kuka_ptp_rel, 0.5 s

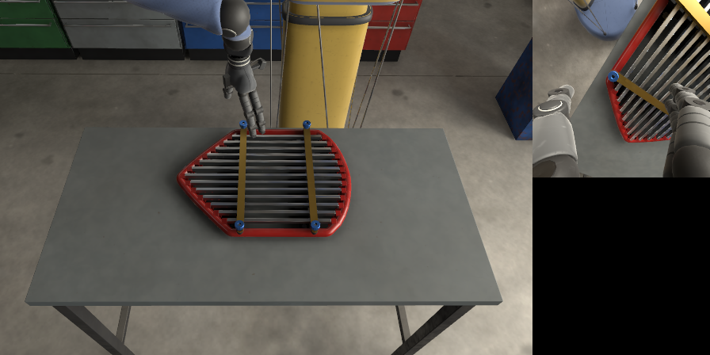R joints 80 61 -115 143 -72 -31 137, 371 -301 990, 1 0 -100, 85 53 1, 152, tips 0 -92 177, 15 91 178, -15 90 178. Torso joints 932. Base. Camera 1266 -232 1881, -59 1 -81, -1 100 1

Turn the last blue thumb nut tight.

PTP_REL {A1 3.20, A2 -2.47, A3 4.43, A4 -10.24, A5 -0.20, A6 9.15, A7 -6.75}
